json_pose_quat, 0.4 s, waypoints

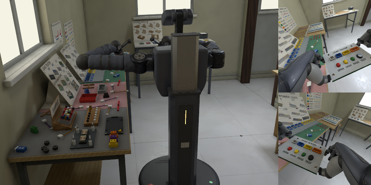R 512 126 157, -10 41 -91, 97 23 0, 30, tips 15 16 124, 15 77 126, 6 43 75, -10 40 66, -22 39 60. L 474 296 157, 8 -41 -91, -98 -21 0, 30, tips 15 -16 125, 15 -78 125, 6 -44 74, -10 -40 66, -22 -39 60. Base. Camera -1471 299 659, 94 -4 -35, -6 -100 -4
{"right": {"position": [0.512, 0.126, 0.157], "rotation": [0.168, -0.608, -0.765, -0.132], "gripper": 0.030, "thumb": [0.015, 0.016, 0.124], "index": [0.015, 0.077, 0.126], "middle": [0.006, 0.043, 0.075], "ring": [-0.010, 0.040, 0.066], "little": [-0.022, 0.039, 0.060]}, "left": {"position": [0.474, 0.296, 0.157], "rotation": [0.137, 0.758, -0.615, 0.167], "gripper": 0.030, "thumb": [0.015, -0.016, 0.125], "index": [0.015, -0.078, 0.125], "middle": [0.006, -0.044, 0.074], "ring": [-0.010, -0.040, 0.066], "little": [-0.022, -0.039, 0.060]}, "base": [0.000, 0.000, 0.000]}

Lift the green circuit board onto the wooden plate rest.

{"right": {"position": [0.512, 0.128, 0.157], "rotation": [0.170, -0.606, -0.766, -0.132], "thumb": [0.019, 0.016, 0.124], "index": [0.016, 0.078, 0.126], "middle": [0.006, 0.043, 0.074], "ring": [-0.010, 0.040, 0.065], "little": [-0.021, 0.038, 0.060]}, "left": {"position": [0.475, 0.294, 0.157], "rotation": [0.138, 0.757, -0.616, 0.168], "thumb": [0.018, -0.015, 0.125], "index": [0.016, -0.078, 0.126], "middle": [0.006, -0.044, 0.075], "ring": [-0.010, -0.040, 0.067], "little": [-0.021, -0.039, 0.060]}, "base": [0.006, 0.000, 0.000]}
